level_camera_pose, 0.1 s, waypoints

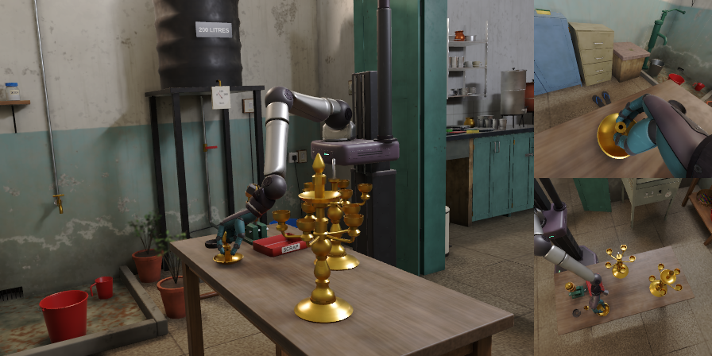R -137 426 1373, -18 89 -42, -92 0 38, 16, tips 15 31 124, 23 61 125, 6 62 125, -9 41 57, -21 40 53. Base. Camera 462, -1 15 99, 100 5 0
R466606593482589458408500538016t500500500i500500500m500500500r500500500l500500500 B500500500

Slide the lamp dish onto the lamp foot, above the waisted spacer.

R467602593482589457407499538001t501509498i499494498m500497499r500500499l500501498 B500499500
